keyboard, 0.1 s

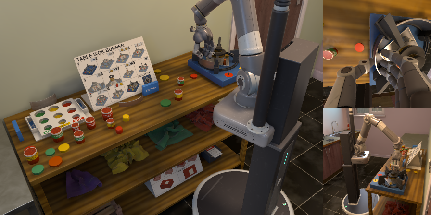R 218 872 1669, 12 99 8, 82 -14 55, 14, tips 0 -20 176, 30 18 179, 0 18 178, -30 18 178. Base. Camera 1010, -2 60 80, 100 4 0

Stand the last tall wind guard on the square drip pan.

> r2 z4 thumb 0 -2 0 index 0 2 -1 middle 0 2 0 ring 0 2 0
